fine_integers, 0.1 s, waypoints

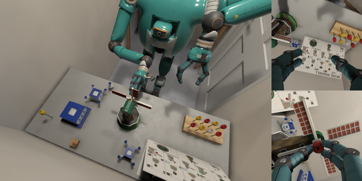R 566 -28 206, 100 2 2, -1 -24 97, 15, tips 0 -15 145, 12 18 146, -12 16 146. L 473 200 333, 55 6 -83, -23 97 -9, 63, tips 0 41 145, 12 -40 147, -12 -40 147. Base. Camera 850 64 832, -44 -13 -89, -34 94 3
56590,-2825,20631,13603,10886,14100,1541,0,-1537,14517,1151,1838,14624,-1152,1588,14577,47264,20044,33338,-3291,25377,-207,6338,0,4074,14523,1152,-3968,14666,-1152,-3980,14659,0,0,0

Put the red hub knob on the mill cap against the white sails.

56879,-2683,20605,16452,8212,17069,114,0,-248,13958,1152,571,14172,-1151,835,14246,47324,20056,33347,-3319,25310,-203,6421,0,4096,14524,1151,-4016,14664,-1152,-4014,14661,18,3,-1
